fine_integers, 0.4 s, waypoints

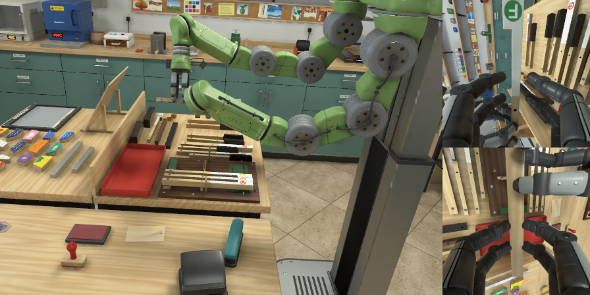R 635 -108 254, -1 39 -92, -1 92 39, 13, tips 18 -14 145, 18 15 145, -18 15 146, -18 -14 146. L 547 -93 251, 0 -92 -38, 0 38 -92, 29, tips 18 23 147, 18 -23 146, -18 -23 146, -18 23 147. Base. Camera 491 1112 677, -1 -90 -45, -100 -2 6
63513,-10822,25357,112,-30716,-6194,1331,1809,-1390,14545,1842,1540,14538,-1842,1513,14566,-1842,-1419,14556,54709,-9333,25136,45,-26086,17444,2919,1842,2269,14683,1842,-2250,14638,-1842,-2254,14639,-1842,2293,14661,0,0,0

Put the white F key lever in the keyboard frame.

63508,-10821,25375,111,-30711,-6182,26,1810,1019,13242,1842,-2052,12345,-1842,-2181,12365,-1842,2164,12381,54712,-9315,25177,48,-26097,17451,1496,1842,1298,14683,1842,-1591,14639,-1842,-1537,14640,-1842,1509,14662,11,-8,-2
